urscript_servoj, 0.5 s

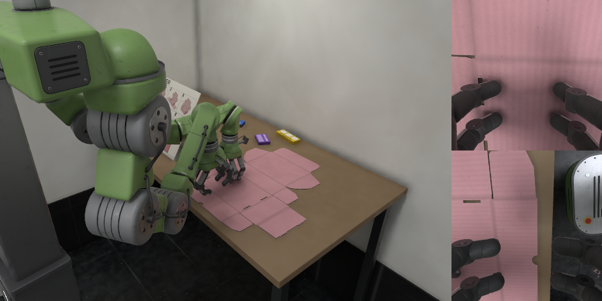R joints -26 -22 65 76 114 151 -31, 426 -40 886, 9 -1 -100, -99 12 -9, 44, tips 18 -30 130, 18 30 130, -18 30 130, -18 -30 131. L joints -13 31 24 38 142 113 -121, 616 70 797, 1 0 -100, -12 -99 0, 50, tips 18 33 146, 18 -33 146, -18 -33 146, -18 33 146. Torso joints 692. Base. Camera -217 -720 1541, 63 61 -49, 70 -72 0
servoj([-0.4609, -0.3892, 1.1261, 1.3282, 1.9857, 2.6399, -0.5383]) # right
rq_move(166) # right
set_thumb([0.018, -0.030, 0.130]) # right
set_index([0.018, 0.030, 0.130]) # right
set_middle([-0.018, 0.030, 0.130]) # right
set_ring([-0.018, -0.030, 0.131]) # right
servoj([-0.2349, 0.5347, 0.4252, 0.6652, 2.4867, 1.9796, -2.1048]) # left
rq_move(154) # left
set_thumb([0.018, 0.033, 0.146]) # left
set_index([0.018, -0.033, 0.146]) # left
set_middle([-0.018, -0.033, 0.146]) # left
set_ring([-0.018, 0.033, 0.146]) # left
set_torso([0.692])
set_base([0.000, 0.000, 0.0000])

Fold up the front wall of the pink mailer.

servoj([-0.4631, -0.4371, 1.0334, 1.4703, 2.0387, 2.5357, -0.4631]) # right
rq_move(165) # right
set_ring([-0.018, -0.030, 0.130]) # right
servoj([-0.2813, 0.4629, 0.4402, 0.7128, 2.4885, 1.9778, -2.0575]) # left
set_index([0.018, -0.032, 0.147]) # left
set_middle([-0.018, -0.033, 0.147]) # left
set_ring([-0.018, 0.034, 0.148]) # left
set_torso([0.691])
set_base([0.000, 0.000, 0.0003])
